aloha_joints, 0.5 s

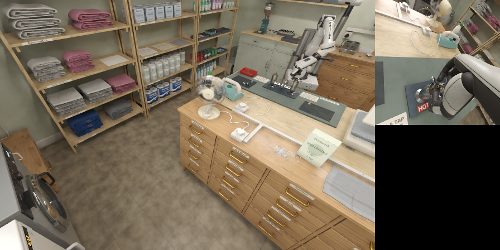R joints -1 0 111 -58 68 65, 574 -102 1009, 0 0 -100, 44 -90 0, 20, tips 24 38 154, 25 94 157, 9 63 94, -15 60 82, -31 58 75. Torso joints 436. Base. Camera 2167 -426 1662, -69 -29 -66, -40 91 2
[-0.017, -0.005, 1.941, -1.021, 1.191, 1.127, 0.14, 0.024, 0.038, 0.154, 0.025, 0.094, 0.157, 0.009, 0.063, 0.094, -0.015, 0.060, 0.082, -0.031, 0.058, 0.075, 0.436, 0.000, 0.000, 0.000]

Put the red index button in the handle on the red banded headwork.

[-0.104, 0.054, 1.798, -1.048, 1.338, 1.089, 0.16, 0.024, 0.036, 0.155, 0.024, 0.097, 0.157, 0.009, 0.062, 0.104, -0.014, 0.058, 0.092, -0.031, 0.057, 0.081, 0.436, 0.000, 0.000, 0.000]
